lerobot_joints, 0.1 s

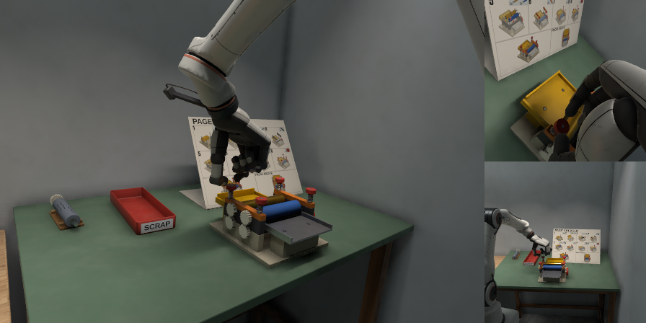R joints -6 20 97 -60 65 72, 684 -51 133, 1 0 -100, 47 -88 0, 17, tips 24 40 154, 24 94 156, 9 62 105, -14 57 93, -30 56 85. Torso joints 429. Base. Camera 56 250 335, 87 -45 -20, -44 -89 8
{"j1.pos": -6.0, "j2.pos": 19.7, "j3.pos": 96.5, "j4.pos": -60.3, "j5.pos": 65.4, "j6.pos": 72.4, "grip.pos": 13, "thumb_x.pos": 24.3, "thumb_y.pos": 39.5, "thumb_z.pos": 154.3, "index_x.pos": 24.1, "index_y.pos": 94.2, "index_z.pos": 156.2, "middle_x.pos": 9.2, "middle_y.pos": 62.1, "middle_z.pos": 104.8, "ring_x.pos": -13.7, "ring_y.pos": 57.1, "ring_z.pos": 93.3, "little_x.pos": -30.1, "little_y.pos": 55.8, "little_z.pos": 84.7, "t1.pos": 429.4, "forward.pos": 0.0, "left.pos": 0.0, "turn_left.pos": 0.0}

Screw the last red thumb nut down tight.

{"j1.pos": -6.2, "j2.pos": 18.9, "j3.pos": 96.3, "j4.pos": -60.1, "j5.pos": 66.5, "j6.pos": 71.3, "grip.pos": 13, "thumb_x.pos": 24.6, "thumb_y.pos": 39.7, "thumb_z.pos": 154.3, "index_x.pos": 24.1, "index_y.pos": 93.8, "index_z.pos": 156.1, "middle_x.pos": 9.2, "middle_y.pos": 62.3, "middle_z.pos": 104.9, "ring_x.pos": -13.8, "ring_y.pos": 56.6, "ring_z.pos": 93.1, "little_x.pos": -29.7, "little_y.pos": 55.8, "little_z.pos": 84.7, "t1.pos": 429.4, "forward.pos": -0.1, "left.pos": -0.1, "turn_left.pos": 0.0}
